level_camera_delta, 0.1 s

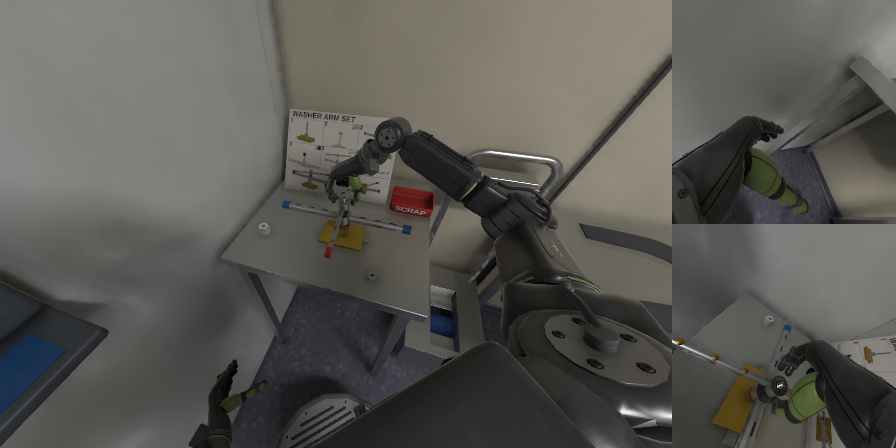R 22 407 499, 1 100 -1, -94 1 35, 40, tips 15 19 124, 24 74 125, 7 74 125, -10 41 66, -22 39 60. L -244 729 137, 48 41 78, 88 -23 -42, 96, tips 15 12 123, 21 -106 124, 4 -106 125, -13 -107 122, -28 -104 102. Base. Head -24 45. Camera 1415, 0 71 70, 100 0 0

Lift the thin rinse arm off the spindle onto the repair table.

R500511500500500501493t500504500i500496500m500495500r500500500l500500500 L500500500500500500500 B500500500 E500500
